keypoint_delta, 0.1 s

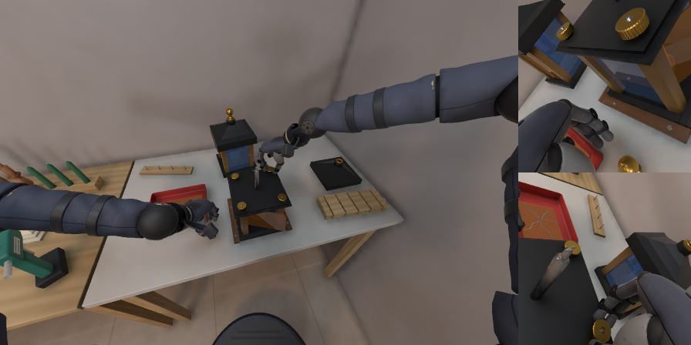R 38 410 430, 1 100 0, -85 0 53, 18, tips 15 30 124, 23 63 125, 6 63 125, -10 43 56, -22 42 51. L -161 512 278, 0 100 0, -26 0 -97, 40, tips 15 -20 124, 24 -74 126, 6 -74 125, -10 -40 66, -22 -39 59. Base. Head 0 45. Camera 590, 0 70 71, 100 0 0

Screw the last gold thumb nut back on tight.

R500499500484501504514501496t501507499i500497500m500495499r500500500l501499501 L499500500t500500500r500500500l500500500 B500500500 E500500
